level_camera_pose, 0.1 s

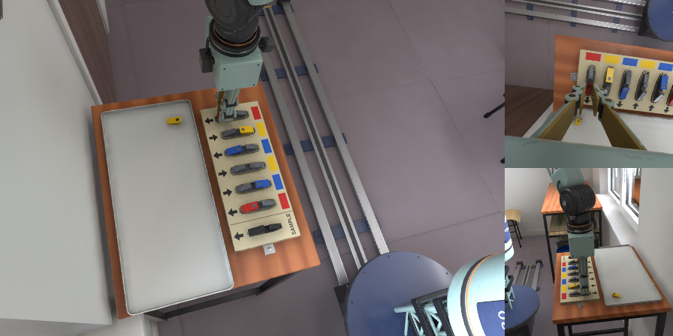R 31 752 482, -1 100 0, 26 0 -97, 15. Base. Camera 805, 12 91 40, 99 -13 0
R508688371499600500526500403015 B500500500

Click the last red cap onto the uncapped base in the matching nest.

R508689371499600500526500403000
